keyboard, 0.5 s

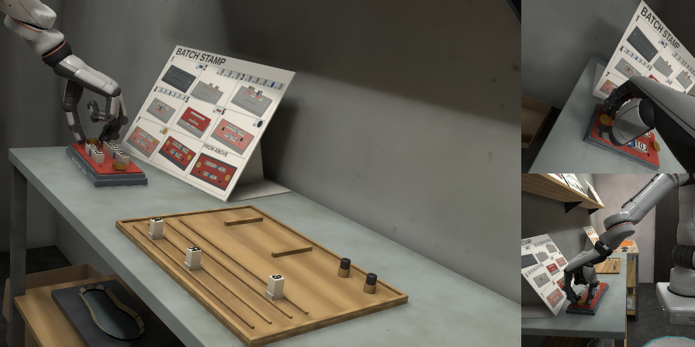R -349 337 1348, 3 100 2, 90 -3 43, 30, tips 23 40 176, 34 92 178, 9 92 178, -14 57 93, -30 56 84. Base. Camera 388, 3 27 96, 99 -12 0

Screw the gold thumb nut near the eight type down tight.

> a1 r3 q20 x1 thumb -2 2 -1
